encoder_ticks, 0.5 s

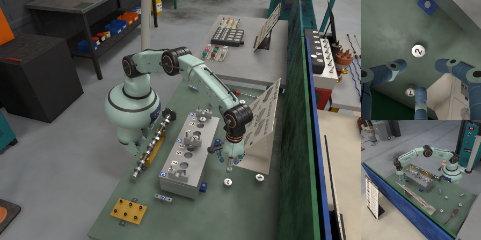R joints 33 52 48 4 73 -132, 546 -366 150, -1 -1 -100, -14 99 0, 46, tips 0 -31 147, 27 15 146, -27 16 147. Torso joints 266. Base. Camera 584 -1019 945, -26 70 -66, 94 33 -2
2426,2645,2591,2095,2881,543,46,0,-31,147,27,15,146,-27,16,147,266,0,0,2048

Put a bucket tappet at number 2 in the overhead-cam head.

2419,2730,2589,2097,2795,528,45,0,-31,147,26,15,146,-27,16,147,266,0,0,2048
